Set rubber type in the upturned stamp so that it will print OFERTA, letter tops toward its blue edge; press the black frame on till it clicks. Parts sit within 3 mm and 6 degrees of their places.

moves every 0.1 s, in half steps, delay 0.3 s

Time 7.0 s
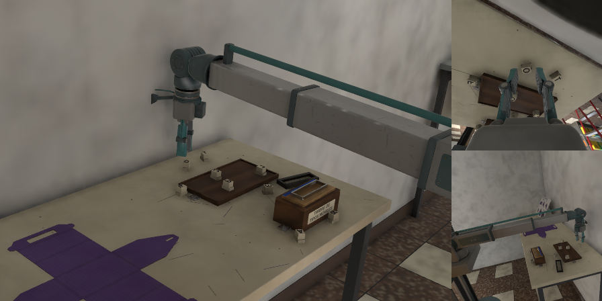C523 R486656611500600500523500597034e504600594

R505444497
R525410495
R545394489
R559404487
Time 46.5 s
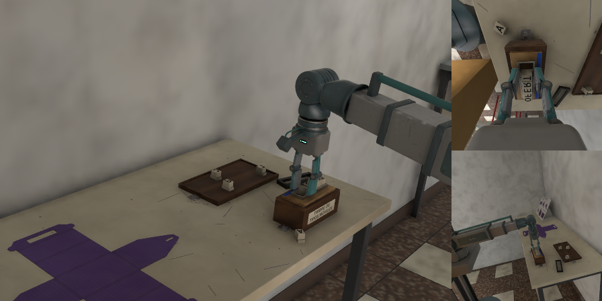C523 R555648551500600500425500566030e572594533

R500414433506546506500
R499458401510560509500
R498514384512566508500
R498574393512568508500
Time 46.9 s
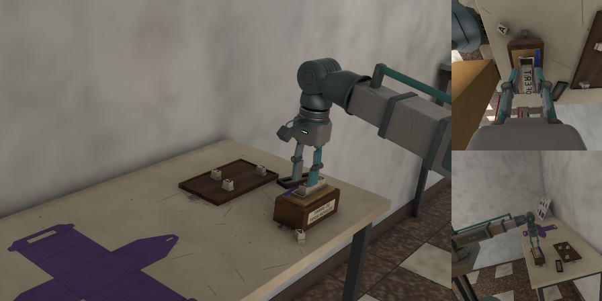C523 R555641550499600501428499569030e573588531

R498606413513564506500
R498608447509550505500
R499592475506532502500
R499558491
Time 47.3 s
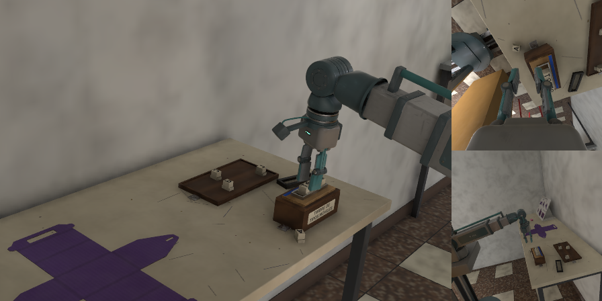C523 R555639533496600508456491589030e575587512

R500530500502506501500
R500510500
hold
hold
